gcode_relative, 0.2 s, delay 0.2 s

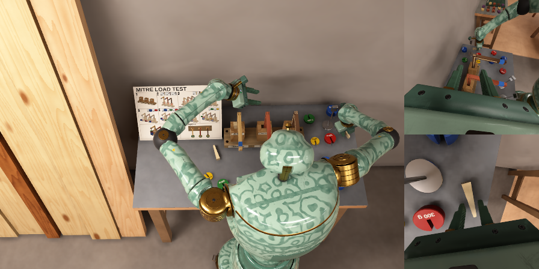R 400 -536 20, 0 -21 -98, 6 -97 21, 29. L 483 -66 416, -3 -82 -57, -97 15 -17, 40. Base. Camera -473 352 1961, 48 -9 -87, -26 -97 -5

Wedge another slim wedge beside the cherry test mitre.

T1 G91 G1 X0.0 Y0.0 Z0.0 A0.0 B0.0 C0.0 S0.0
